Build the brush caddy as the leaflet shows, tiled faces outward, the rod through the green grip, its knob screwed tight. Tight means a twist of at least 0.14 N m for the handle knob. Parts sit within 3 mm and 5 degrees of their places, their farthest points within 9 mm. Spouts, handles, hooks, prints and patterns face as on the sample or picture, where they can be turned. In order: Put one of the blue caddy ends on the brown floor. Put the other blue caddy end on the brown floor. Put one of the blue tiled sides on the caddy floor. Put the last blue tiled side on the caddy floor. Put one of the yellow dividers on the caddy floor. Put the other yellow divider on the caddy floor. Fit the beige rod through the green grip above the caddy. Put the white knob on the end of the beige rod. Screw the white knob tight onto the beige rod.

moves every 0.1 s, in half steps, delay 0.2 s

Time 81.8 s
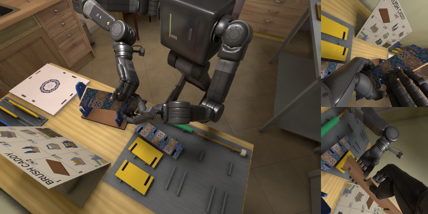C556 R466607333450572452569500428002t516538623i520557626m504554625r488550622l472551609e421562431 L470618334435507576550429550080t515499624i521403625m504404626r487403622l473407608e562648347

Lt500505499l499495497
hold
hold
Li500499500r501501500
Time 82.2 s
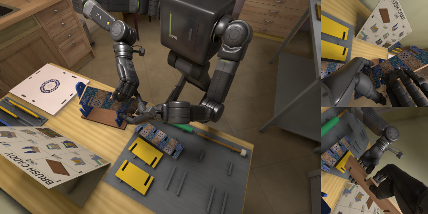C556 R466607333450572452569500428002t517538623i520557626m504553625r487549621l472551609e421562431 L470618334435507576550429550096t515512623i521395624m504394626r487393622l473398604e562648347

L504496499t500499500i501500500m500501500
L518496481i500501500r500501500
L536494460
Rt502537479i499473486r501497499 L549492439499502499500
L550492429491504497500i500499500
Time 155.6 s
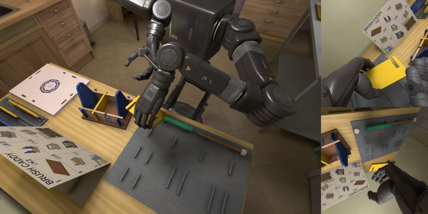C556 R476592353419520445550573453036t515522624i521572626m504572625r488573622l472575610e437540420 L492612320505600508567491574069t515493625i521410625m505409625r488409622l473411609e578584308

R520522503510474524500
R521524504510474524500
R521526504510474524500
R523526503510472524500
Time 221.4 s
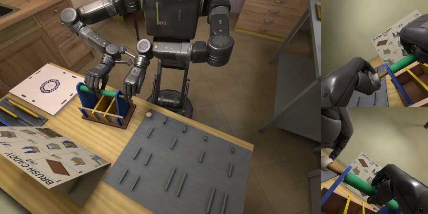C556 R430629357477571433478429433020t509507625i520541615m505543611r490543611l476550606e386595454 L465631353479590462524542587014t515473625i516434625m506455563r490457556l478458550e559588378

hold
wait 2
L497496503e490492501
R500496503500500503500 L493496504
L492496506
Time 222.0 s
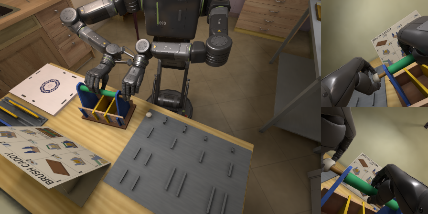C556 R430629357477571433478429433020t509507625i520541615m505543611r490543611l476550606e386595454 L464631353479590462524542587014t516473625i516434625m506455563r490457556l478458550e558589378

L493498504
L492498506
L492498506
L490498504
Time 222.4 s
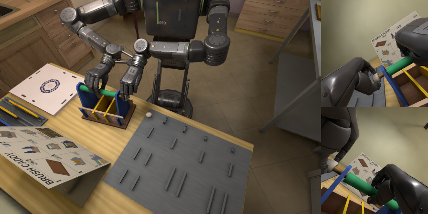C556 R429629357476571433479429433020t509507625i520541615m505543611r490543611l476550606e386595454 L462631354479590462524542587014t516473625i516434625m506455563r490457556l478458550e556588378

L492498503
L492496506
L492496506
L493498504
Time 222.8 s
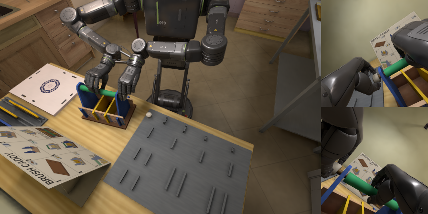C556 R429629357476571433479429433020t509507625i520541615m505543611r490543611l476550606e386595454 L460631354479590462524542587014t516473625i516434625m506455563r490457556l478458550e554588379

L493498504
hold
hold
hold
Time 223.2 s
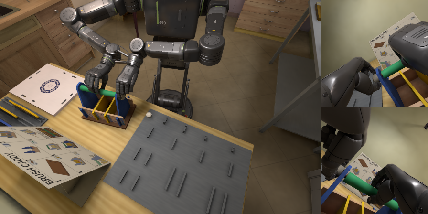C556 R429629357476571433479429433020t509507625i520541615m505543611r490543611l476550606e386595454 L458631355479590462524542587014t516473625i516434625m506455563r490457556l478458550e552589380

Rt501509500i500497498m500497498r500499500 L501498501t500489497i501510497
Rt500501500i500499500m500499500r500499500 Lt499500500i500501500
Rt500499500i500501500m500501500r500501500l500501500 Lt500501500i500499500
Rt499499500i500502500m500502500r500502500l500502500 Lt500501500i500499500
Rt499499499i500502500m500503500r500503500l500503500 Lt500501500i500498500
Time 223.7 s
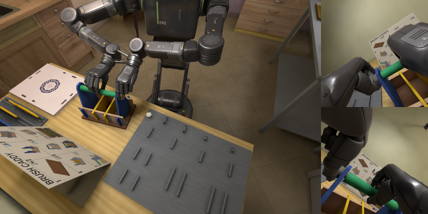C556 R429629357476570433479429433021t510506625i520542615m505543611r490543612l476550606e386595454 L458631355479590462524542587015t515474625i515433625m506455563r490457556l478458550e552589380

Rt500500499i500504502m500505502r500505501l499504501 Lt500502500i500497500
Rt503504500i500517507m500517509r500515506l498513503 Lt500509500i500492500m500501504r500502504l501502502
Rt504503500i500528509m500526511r499527508l498520504 Lt500513500i500487500m500500506r500501503l501502505
Rt505502500i501530507m499523509r499529507l499522503 Lt500512500i500488500m500500506r500502507l500501504
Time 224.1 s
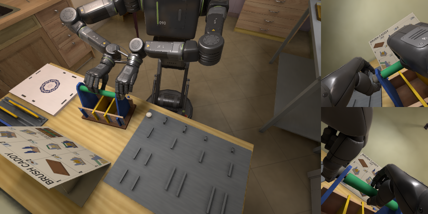C556 R429629357476571433479429433026t509504624i520545616m505546612r490546612l475553606e386595454 L457631355479590462524542587018t515476625i515431626m506455563r490457556l478458550e552589380

Rt504502499i501521503m499521505r499521504l499518501 Li500493500m500500506l500501506
Rt504503500i501512501m499513503r499512502l499513499 Lm500501505r500500504
Rt503504499m500509501r499506501 Lm500501504r500500502l501500504
Rt502504500i500503500 Lr500500502
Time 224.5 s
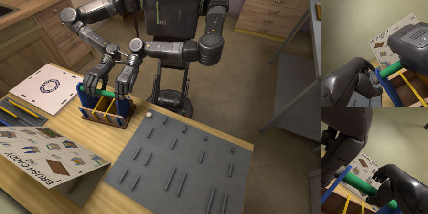C556 R429629357476571433479429433054t514506624i521577625m504574624r489577621l473578610e386595454 L457631355479590462524542587038t515489625i515417626m506455570r490459562l478460556e552589380

R504498501t501504500
hold
Rt501503500r500501500 Lr500501501
L507486507
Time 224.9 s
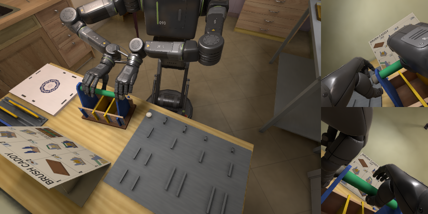C556 R429629357476571433479429433059t516509624i521583625m504583625r488583622l472585609e386595454 L457631355479590462524542587038t515490625i515417626m506456574r490459565l479461560e552589380

Rt500503500 L514464514e507474496
L534448514
Rt500503501 L562442505
L581450495504504499500
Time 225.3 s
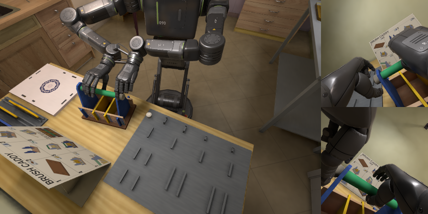C556 R429629357476571433479429433059t516510624i521583625m504583625r488584622l472585609e386595454 L459628356479590462524543587038t515490625i515417626m506456574r490460566l479461560e552586379

L583462495513512498500e598474489
L566476504520520497500
L543484514523524497500
L523492520523526497500
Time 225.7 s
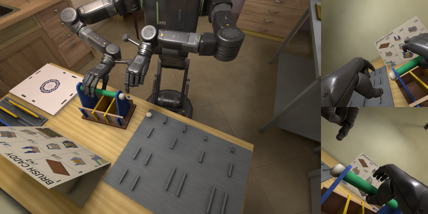C556 R430629357476570433479429433058t515510625i521583625m504583625r488584622l472585609e386595454 L473618356478592467528539588038t515490625i515417626m506456574r490460566l479461560e569581377

L516494521523528497500
L517494520523528500500
L523492517521528504500
L528494514518528507500e557500511
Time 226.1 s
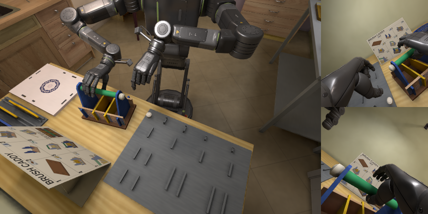C556 R429629357476570433479429433058t515510625i521583625m504583625r488584622l472585609e386595454 L479616361476596487545523586038t515490625i515417626m506456574r490460566l479461560e581579377

Rt500502499 L534494511516528510500e559504514
L533496507510524510500
L524498504506516508500
L518494501503512508500
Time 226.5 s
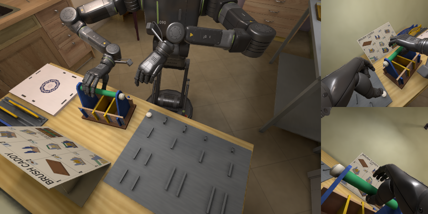C556 R430629357476570433479429433059t515510625i521583625m504583625r488584622l472585609e386595454 L484615364470595505562515577038t515490625i515417626m506456574r490460566l479461560e593579379

L523498500503512508500
R506488511 L535500495499514513500
R511470525 L552502493496518518500
R526450537501502499500 L569504487492518523500
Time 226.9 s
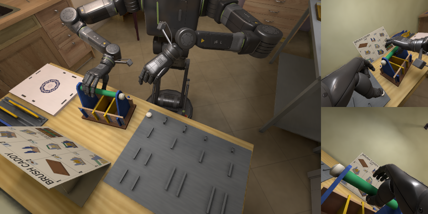C556 R429629357476570433479429433059t515510624i521583625m504583625r488584622l472585609e386595454 L489614364465593512569517571038t515490625i515417626m506456574r490460566l479461560e601582382

R544434538507502496500t500504501 L582506480487514524500
R562438525518504493500e511474452 L569506481489508520500
R575452501528504488500t500499500e530474415 L535504490493504510500
R582472485532506487500e544480395 L525506491492502506500
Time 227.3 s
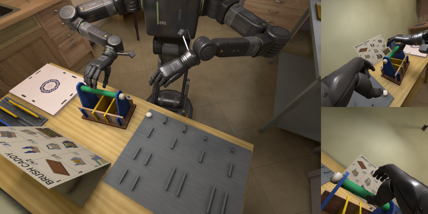C556 R434620363476572435477431431057t515511624i521583625m504583625r488584622l472585609e385593455 L502615361453588511573532561038t515490625i515417626m506456574r490460566l479461560e618588391

R585492480534506486500e559488392 L547510484487500510500e543504536
R585514480534506486500e566496402 L573516477479498513500e563506556
R586530481532506484500e569506413 L592520475473496513500
R583542484531506486500 L596526479473494510500
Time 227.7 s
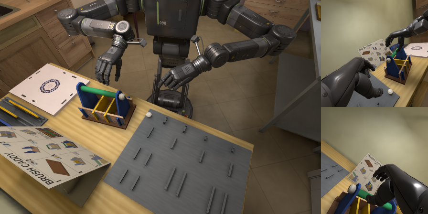C556 R451614362482587453469450419058t515511624i521583625m504583625r488584622l472585609e394588435 L510617358446584505571542557038t515490625i515417626m506456574r490460566l479461560e626590398

R575554484530506487500 L592526478470492507500
R566562484527504487500 L583526478470492504500
R559572485524504487500 L575524481473492504500
R552578487521504490500e549536473 L565522485476492502500
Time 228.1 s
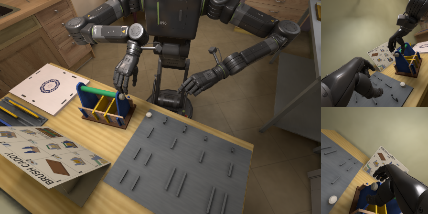C556 R469624359490597476461474412058t515510624i521583625m504583625r488584622l472585609e409592418 L530622352440579486564558550038t515490625i515417626m506456574r490460566l479461560e639593413

R548584488520504491500e547536478 L554518488480492500500
R544586490517504491500e542540486 L540512491484494502500
R531586494511502494500e532542496 L531512494489494500500
R517576497507500496500e521538501 L527510496490496501500
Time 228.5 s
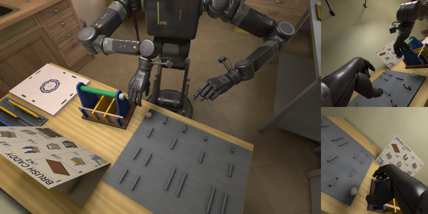C556 R482641356497600493457493410058t515510624i521583625m504583625r488584622l472585609e421600412 L545627347441574469561567543038t515490625i515417626m506456574r490460566l479461560e644601425

R506558500e513530504 L520506497492498500500
R500540503e506520506 L511504500494498500500
R499518501 L504498499
hold
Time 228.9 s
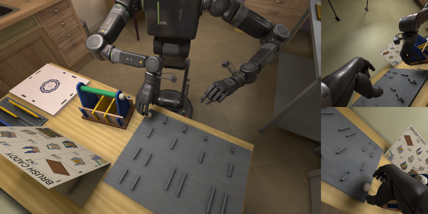C556 R487658355500600500456500410058t515510624i521583625m504583625r488584622l472585609e426608412 L551629345441571462559570540038t515490625i515417626m506456574r490460566l479461560e645606430

hold
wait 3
R496498504 L496496504
R494498503 L493496504
hold
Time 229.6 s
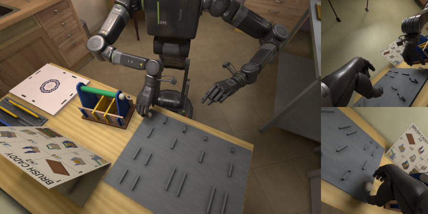C556 R487660355500600500456500410058t515510624i521583625m504583625r488584622l472585609e426609412 L552629345441571460558571540038t515490625i515417626m506456574r490460566l479461560e644607431

hold
hold
R494522497500498500500t500505500i500495500m500495500r500495500l500495500
R493546493500496500500t500506500i500497500m500499500
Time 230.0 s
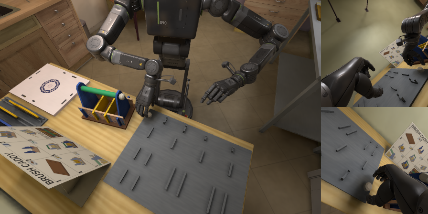C556 R487660355500600500456500410058t515510624i521583625m504583625r488584622l472585609e425609412 L552629345441571460559571540038t515490625i515417626m506456574r490460566l479461560e644606431

R493552496500496500500t500502500m500499500r500499500l500499500
R496540499t500502500i500498500m500499500r500499500l500499500
R499522501t500509500i500494500m500496500
R499506501t500501500i500499500m500500501l500499500
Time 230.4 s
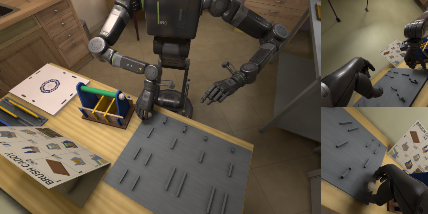C556 R486668354500600500458500409051t515515624i521580625m504581625r488580622l472581609e426612414 L552629345441571460558571540038t515490625i515417626m506456574r490460566l479461560e644606431

Rm500499500
Ri500502500
Rt500502500i500497500m500497500r500497500l500497500
Rt500504500i500495500m500495500r500495500l500495500
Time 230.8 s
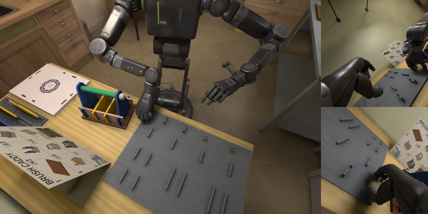C556 R486671354500600500458500409046t515517624i521578625m504580626r488580622l472581609e426614414 L552629345441571460558571540038t515490625i515417626m506456574r490460566l479461560e644606431

Rt500504500i500495500r500495500l500495500
Rt500504500i500495500m500495500r500494500l500495500
Rt500503500i500495500m500495500r500494500l500495500
Rt500503500i500495500m500495500r500494500l500495500
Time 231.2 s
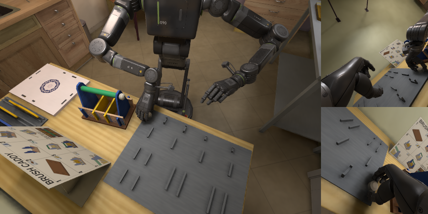C556 R486671354500600500458500409040t515519624i521574625m504575625r488575622l472576609e426614414 L552629345441571460558571540038t515490625i515417626m506456574r490460566l479461560e644606431

Rt500503500i500495500m500495500r500494500l500495500
Rt500504500i500495500m500495500r500494500l501495500
Ri500495500m500495500r500494500l501495500
Rt500504500i500495500m500495500r500494500l500495500
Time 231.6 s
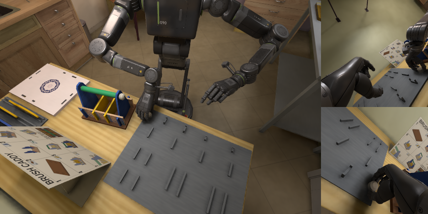C556 R486671354500600500458500409030t515523624i521568625m504569625r488568622l472570609e426614414 L552629345441571460558571540038t515490625i515417626m506456574r490460566l479461560e644606431

Rt500499500i500499500m500495500r500494500l500495500
Rt500501500i500498500m499500500l500495500
Rt500509498i500495498m500499499
Rt501517496i500491497m500498498
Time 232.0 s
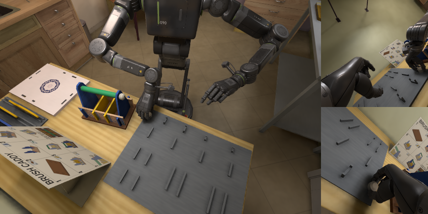C556 R486671354500600500458500409025t515524625i521564626m504563626r488560622l472564609e426614414 L552629345441571460558571540038t515490625i515417626m506456574r490460566l479461560e644606431

hold
Rm500495499l500499500
Ri499491498
hold
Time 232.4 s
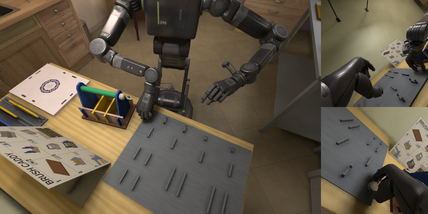C556 R486671354500600500458500409022t515527624i522563625m504564625r488558622l473560609e426614414 L552629345441571460558571540038t515490625i515417626m506456574r490460566l479461560e644606431

Rt501514496i499491497m500495498
R499494501t501515496i499490497
R499472501e496484493
R499444501e491470489
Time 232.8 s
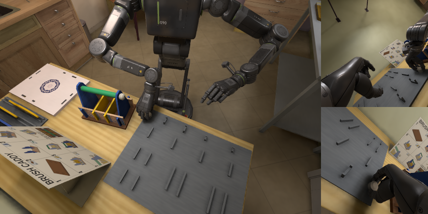C556 R486671354500600500458500409022t515527624i521563626m504564626r488558622l472559609e426613414 L552629345441571460558571540038t515490625i515417626m506456574r490460566l479461560e644606431

R499414501t501516496m501494498e490460487
R497396503e490454487
R494388503500502494500i500489497e484450490
R490388504500502489500t501518495i500488496m500493497e479452496
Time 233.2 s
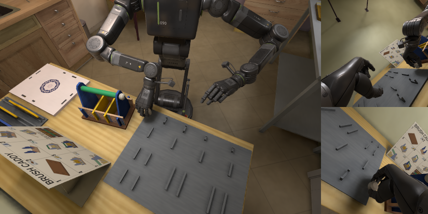C556 R486660354500600500458500409022t515527624i521563626m504564625r488558622l472559609e425608412 L552629345441571460558571540038t515490625i515417626m506456574r490460566l479461560e645606431

R479394507498504479500i499488496e463462512
R469408512497506469500e451476527
R465420513497506463500
R463432512497506463500
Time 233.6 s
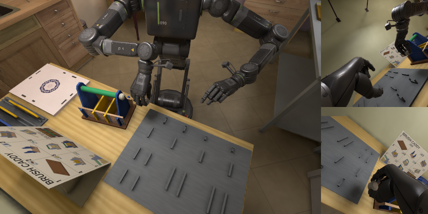C556 R484637354508600499457503410021t515527624i522563626m504564625r488558622l472559609e419599412 L552629345441571460558571540038t515490625i515417626m506456574r490460566l479461560e645606431

R463440512497506463500
R466442512495506462500
R469446512495506465500
R470452510497506469500
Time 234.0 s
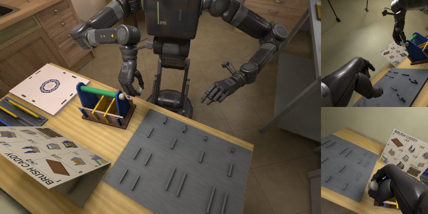C556 R477622356534594496454513412021t515527624i521563626m503563625r488558622l472559609e408597421 L551629345441571460559571540038t515490625i515417626m506456574r490460566l479461560e644606431

R476460510498504476500
R482472507498502482500
R492486503499502490500
hold
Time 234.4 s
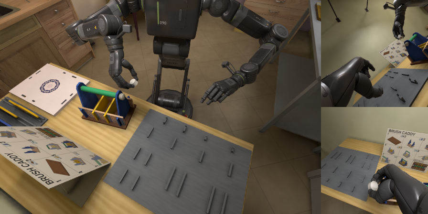C556 R472611358555583492455521413021t515527624i521563626m503563625r488558622l472559609e400598429 L552629345441571460559571540038t515490625i515417626m506456574r490460566l479461560e644607431

hold
hold
hold
hold
hold
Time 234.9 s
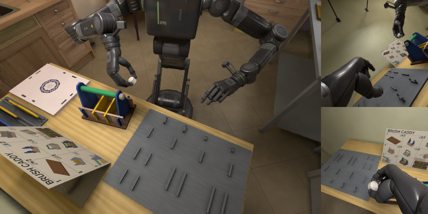C556 R472610358558581491455523414021t515527624i521563626m503563625r488558622l472559609e399598431 L552629345441571460559571540038t515490625i515417626m506456574r490460566l479461560e644606431

R499500501
hold
R500500503501500499500
Rt500518494m501494497
hold
B501496500
B503485500
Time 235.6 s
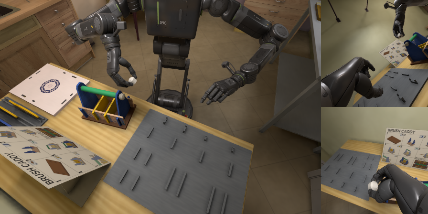C556 R472610358558581491455523414021t515527624i521563626m503563625r488558622l472559609e399598431 L552629345441571460559571540038t515490625i515417626m506456574r490460566l479461560e644606431

B506470501
B509457501
B511449501
B512446500
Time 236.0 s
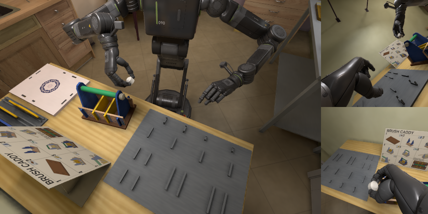C556 R468610358558581491455523414021t515527624i521563626m504564625r488558622l472559609e392598431 L547630345441570460558571540038t515490625i515417626m506456574r490460566l479461560e638606431

B510450501
B508458501
B506473501
B503489500
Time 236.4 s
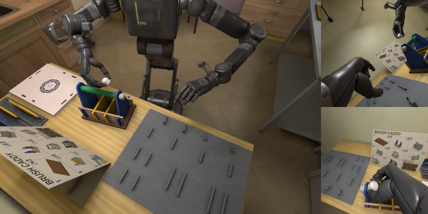C556 R441610358559580491455524414021t515527624i521563626m504564625r488558622l472559609e370598430 L521629345442571460559571540038t515490625i515417626m506456574r490460566l479461560e616606430

L513500501
hold
hold
hold
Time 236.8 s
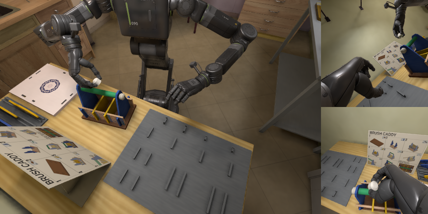C556 R435610357559581492456523414021t515527624i521563626m504564625r488558622l472559609e363598429 L515629345442571460558571540038t515490625i515417626m506456574r490460566l479461560e608607431

hold
hold
hold
hold
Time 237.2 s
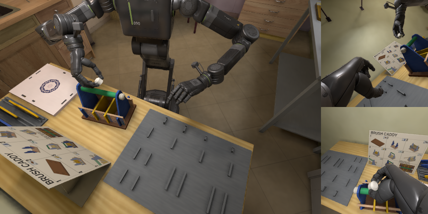C556 R436610358559581492455523414021t515527624i521563626m504564625r488558622l472559609e363598430 L516629345441571460558571540038t515490625i515417626m506456574r490460566l479461560e609606431

hold
hold
R482498493493498496500 L497472503
R462498485484496490500t502518496m501493498 L494444503501498499500
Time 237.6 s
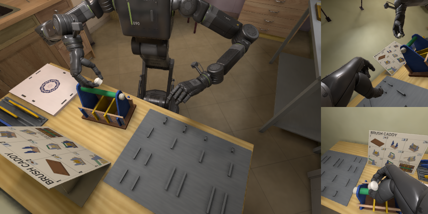C556 R436610358559581492455523414021t515527624i521563626m504564625r488558622l472559609e363598430 L516629345441571460558571540038t515490625i515417626m506456574r490460566l479461560e608606431

R445500479479494485500 L492418503503496497500
R438502475473490482500 L489402506503494497500e513430490
R433504476472490480500 L492396506504494499500e510444496
R436506482473492482500 L492400506506494500500
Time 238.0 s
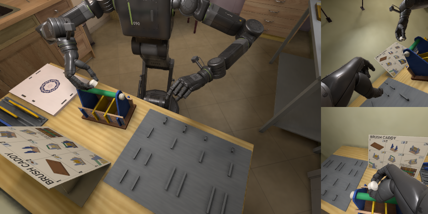C556 R430610354564576486459518410021t515527624i521563626m504564625r488558622l472559609e359601436 L515620345443571460558570541038t515490625i515417626m506456574r490460566l479461560e610597429

R439508488472492480500 L489398506504492499500
R441510495470490479500 L483396506504490499500
R439516502470490479500 L473396510507488499500
R441520509469492480500 L462398513508486500500
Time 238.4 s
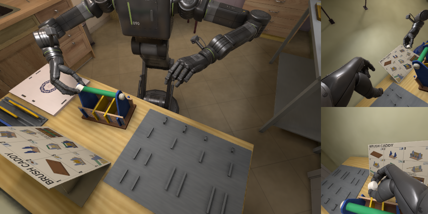C556 R417611349575562477468504405021t515527624i521563626m504564625r488558622l472559609e353605450 L513598346445573459557568546038t515490625i515417626m506456574r490460566l479461560e611587427

R439524516469492480500 L442416519511480497500
R441526520470490482500 L424440526514476497500
R444532526470490482500 L407468532516470496500
R448534533470490479500 L401494532517468494500
